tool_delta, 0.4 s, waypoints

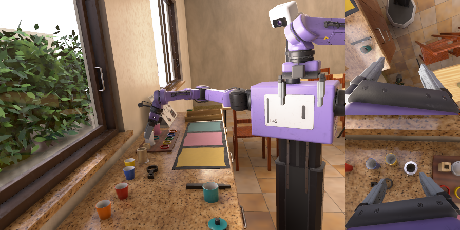R -174 371 1223, -46 89 -2, -8 -1 100, 88. L 382 168 731, 0 100 0, 78 0 -63, 94. Base. Camera 543, -2 23 97, 99 10 0

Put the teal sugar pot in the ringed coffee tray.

R467327490518497465500 L500500500500500500500 B500500500
